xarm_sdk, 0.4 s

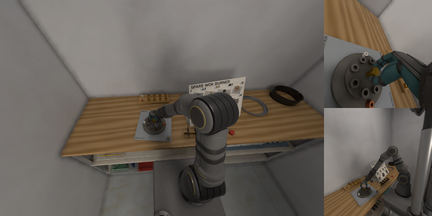R 443 176 68, 3 0 -100, 76 64 2, 27, tips 12 19 104, 20 59 105, 6 59 105. Base. Camera 17 153 694, 65 -5 -76, -7 -100 0
arm.set_servo_cartesian([443.2, 175.9, 67.9, 178.8, 1.0, 130.1])
arm.set_gripper_position(285)
arm.move_thumb(11.5, 19.3, 104.3)
arm.move_index(20.2, 58.9, 105.4)
arm.move_middle(6.1, 59.0, 105.3)
base.move(0.0, 0.0, 0.0)

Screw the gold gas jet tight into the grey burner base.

arm.set_servo_cartesian([443.8, 177.7, 68.7, 179.6, 0.8, 139.4])
arm.set_gripper_position(302)
arm.move_thumb(12.6, 18.6, 104.3)
arm.move_index(20.5, 59.8, 105.4)
arm.move_middle(5.2, 60.4, 105.4)
base.move(0.1, 0.3, 0.0)
